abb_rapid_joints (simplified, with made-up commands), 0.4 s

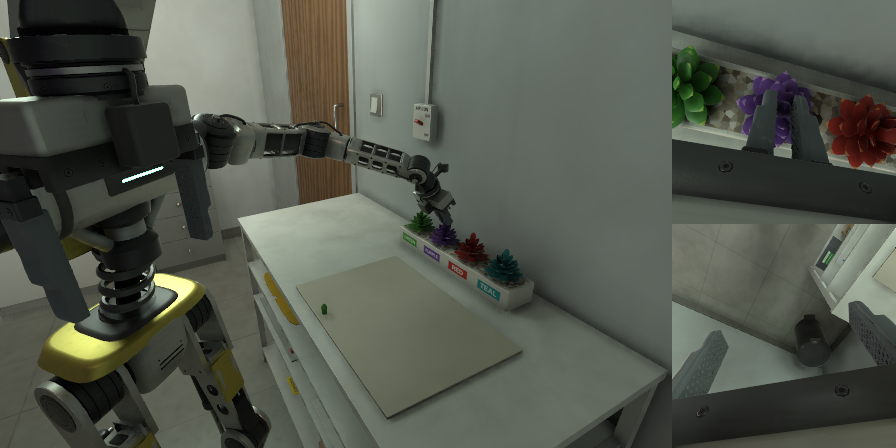R joints 145 48 -114 110 -51 97 -124, 347 -205 451, 0 0 -100, 0 100 0, 110. L joints 59 72 -75 62 -119 50 54, 489 658 134, 36 43 -83, 78 -63 1, 14. Torso joints 468. Base. Camera 583 -373 583, -37 83 -41, 92 38 -5
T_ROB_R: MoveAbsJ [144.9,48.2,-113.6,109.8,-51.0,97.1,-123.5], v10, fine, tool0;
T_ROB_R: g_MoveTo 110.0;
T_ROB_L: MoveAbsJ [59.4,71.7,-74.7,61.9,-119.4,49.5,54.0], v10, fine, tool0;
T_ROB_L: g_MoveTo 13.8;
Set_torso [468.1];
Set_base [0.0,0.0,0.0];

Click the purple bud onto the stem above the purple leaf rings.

T_ROB_R: MoveAbsJ [144.7,47.5,-113.5,109.2,-50.9,97.1,-123.5], v10, fine, tool0;
T_ROB_L: MoveAbsJ [58.5,70.1,-75.0,59.3,-118.4,48.3,52.8], v30, fine, tool0;
T_ROB_L: g_MoveTo 0.0;
Set_torso [467.3];
Set_base [0.1,0.0,0.0];
